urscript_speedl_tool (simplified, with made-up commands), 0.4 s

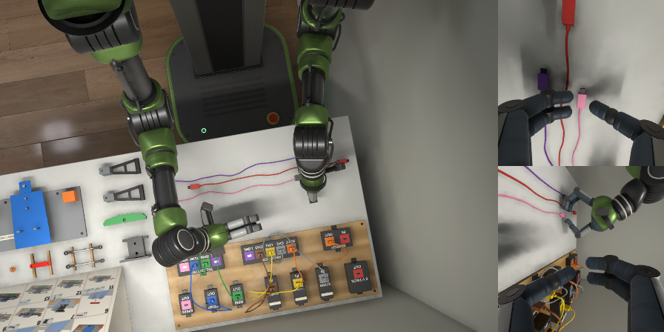R 27 1286 -43, 92 30 26, 26 -95 18, 14, tips 0 -16 129, 12 15 131, -12 15 131. L 158 1388 76, 0 100 1, 19 1 -98, 21, tips 0 19 129, 12 -18 131, -12 -19 131. Base. Camera 1401, 0 100 8, 100 0 0

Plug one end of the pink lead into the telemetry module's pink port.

right: speedl(in_tool([0.000, 0.000, 0.000, 0.00, 0.00, 0.00]), a=5)
right: rq_move(227)
right: set_thumb([0.000, 0.000, 0.000])
right: set_index([0.000, 0.000, 0.000])
right: set_middle([0.000, 0.000, 0.000])
left: speedl(in_tool([0.001, 0.000, 0.021, 0.00, 0.00, 0.00]), a=5)
left: rq_move(213)
left: set_thumb([0.000, 0.000, 0.000])
left: set_index([0.000, 0.000, 0.000])
left: set_middle([0.000, 0.000, 0.000])
set_base([0.000, 0.000, 0.000])
